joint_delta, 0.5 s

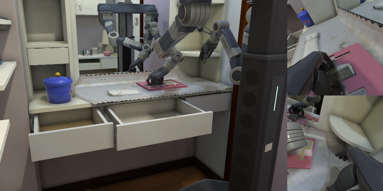R joints -57 14 49 132 -25 -101 28, 411 -180 943, 13 18 -98, 85 -53 1, 96, tips 15 -12 123, 21 106 124, 4 106 125, -13 107 122, -28 104 102. L joints -13 59 -75 37 22 -92 143, 599 43 770, 29 -2 -96, -14 -99 -3, 23, tips 18 -21 107, 17 -73 108, 6 -45 63, -10 -43 56, -22 -42 51. Torso joints 573. Base. Camera -703 921 1143, 82 -50 -27, -52 -85 0

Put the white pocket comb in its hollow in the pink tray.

L500503502504500495499485t499488496i502513495m500500500r500500500l501500500 B500500500
